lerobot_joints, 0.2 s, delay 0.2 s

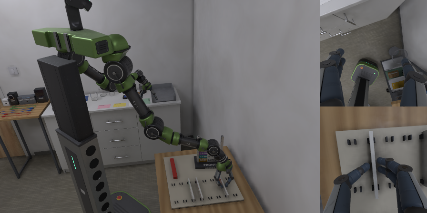R joints 59 18 58 -9 -39 164, 315 -717 838, -29 -17 -94, -71 70 9, 16, tips 0 -17 145, 12 16 147, -12 16 146. L joints 7 36 53 40 -76 100, 714 221 972, 7 -1 -100, 39 -92 3, 126, tips 0 75 145, 12 -74 147, -12 -74 147. Torso joints 774. Base. Camera -591 -1088 1870, 65 59 -47, 64 -76 -6
{"right_j1.pos": 58.7, "right_j2.pos": 18.2, "right_j3.pos": 58.5, "right_j4.pos": -9.5, "right_j5.pos": -38.6, "right_j6.pos": 163.8, "right_grip.pos": 13, "right_thumb_x.pos": 0.0, "right_thumb_y.pos": -17.1, "right_thumb_z.pos": 145.3, "right_index_x.pos": 11.5, "right_index_y.pos": 15.8, "right_index_z.pos": 146.7, "right_middle_x.pos": -11.5, "right_middle_y.pos": 15.8, "right_middle_z.pos": 146.4, "left_j1.pos": 6.5, "left_j2.pos": 36.0, "left_j3.pos": 53.3, "left_j4.pos": 40.2, "left_j5.pos": -76.1, "left_j6.pos": 99.8, "left_grip.pos": 100, "left_thumb_x.pos": 0.0, "left_thumb_y.pos": 75.2, "left_thumb_z.pos": 145.4, "left_index_x.pos": 11.5, "left_index_y.pos": -74.1, "left_index_z.pos": 146.5, "left_middle_x.pos": -11.5, "left_middle_y.pos": -74.1, "left_middle_z.pos": 146.5, "t1.pos": 774.0, "forward.pos": 0.0, "left.pos": 0.0, "turn_left.pos": 0.0}

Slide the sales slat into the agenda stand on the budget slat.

{"right_j1.pos": 58.8, "right_j2.pos": 18.2, "right_j3.pos": 58.5, "right_j4.pos": -9.5, "right_j5.pos": -38.6, "right_j6.pos": 163.8, "right_grip.pos": 2, "right_thumb_x.pos": 0.0, "right_thumb_y.pos": -9.5, "right_thumb_z.pos": 145.4, "right_index_x.pos": 11.5, "right_index_y.pos": 7.1, "right_index_z.pos": 146.9, "right_middle_x.pos": -11.5, "right_middle_y.pos": 8.5, "right_middle_z.pos": 146.5, "left_j1.pos": 6.5, "left_j2.pos": 36.1, "left_j3.pos": 53.3, "left_j4.pos": 40.2, "left_j5.pos": -76.1, "left_j6.pos": 99.8, "left_grip.pos": 100, "left_thumb_x.pos": 0.0, "left_thumb_y.pos": 75.2, "left_thumb_z.pos": 145.4, "left_index_x.pos": 11.5, "left_index_y.pos": -74.1, "left_index_z.pos": 146.5, "left_middle_x.pos": -11.5, "left_middle_y.pos": -74.1, "left_middle_z.pos": 146.5, "t1.pos": 774.0, "forward.pos": 0.0, "left.pos": 0.0, "turn_left.pos": 0.0}
